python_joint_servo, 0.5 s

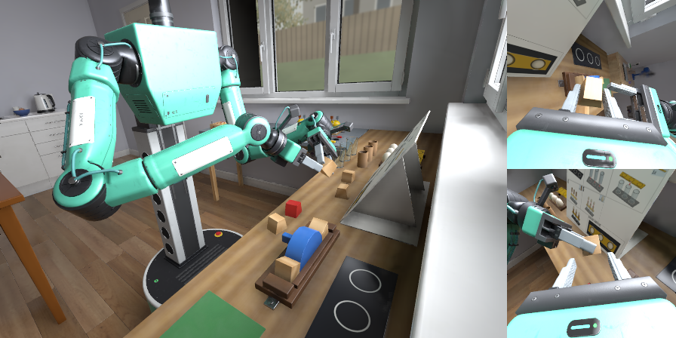R joints 42 30 -57 108 -128 50 4, 590 22 185, 39 71 -59, 85 -52 -6, 62. L joints 13 -4 1 103 -128 79 2, 617 68 162, 44 -80 -41, -30 -56 77, 43. Torso joints 650. Base. Camera 867 -570 430, -59 72 -37, 79 61 -8
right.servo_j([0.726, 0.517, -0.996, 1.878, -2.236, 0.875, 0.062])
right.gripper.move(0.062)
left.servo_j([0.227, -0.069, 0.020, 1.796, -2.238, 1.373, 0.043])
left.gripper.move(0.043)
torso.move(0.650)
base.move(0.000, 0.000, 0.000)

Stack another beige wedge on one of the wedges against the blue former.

right.servo_j([0.733, 0.426, -1.024, 1.757, -2.264, 0.840, 0.032])
left.servo_j([0.227, -0.069, 0.020, 1.796, -2.239, 1.373, 0.044])
left.gripper.move(0.033)
